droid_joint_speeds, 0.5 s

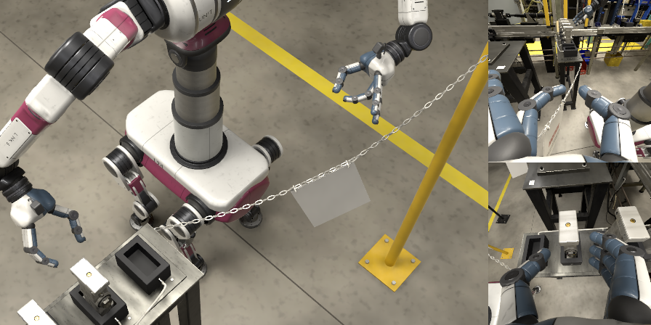R joints 137 39 -74 109 -83 79 120, 300 -662 217, 78 1 -63, 1 -100 0, 62, tips 0 -40 145, 23 39 147, 0 39 147, -23 39 147. L joints 120 33 23 98 37 -59 -49, 479 83 255, -15 -94 -30, -98 18 -5, 19, tips 0 23 143, 23 -101 131, 0 -13 144, -23 -101 131. Torso joints 327. Camera 1008 -914 1552, -36 43 -83, 73 68 4

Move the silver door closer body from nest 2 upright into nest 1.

[-0.12, 0.06, 0.30, -0.12, 0.13, -0.18, 0.02, 0.69, 0.000, 0.009, 0.001, 0.000, -0.008, 0.000, 0.000, -0.008, 0.000, 0.000, -0.008, 0.000, 0.00, 0.00, 0.00, 0.00, 0.00, 0.00, 0.00, 0.76, 0.000, 0.015, 0.006, 0.000, -0.005, -0.005, 0.000, -0.029, 0.009, 0.000, -0.005, -0.005, 0.000]
